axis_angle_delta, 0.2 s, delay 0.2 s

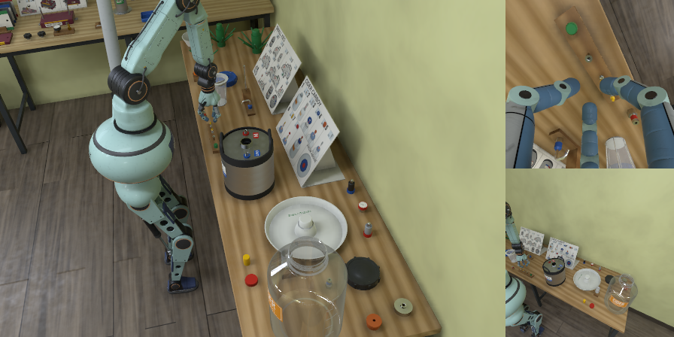R 288 183 140, -1 2 -100, -50 87 2, 26, tips 0 -21 146, 18 10 147, -18 10 147. Base. Camera 166 -1625 1460, 12 73 -67, 98 -21 -6

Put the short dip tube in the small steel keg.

position: -0.3 -0.5 -5.8; rotation: 0.42 -0.77 -0.47 1.0; gripper: 2.6; thumb: 0.0 0.0 0.0; index: 0.0 0.0 0.0; middle: 0.0 0.0 0.0
base: 0.0 0.0 0.0
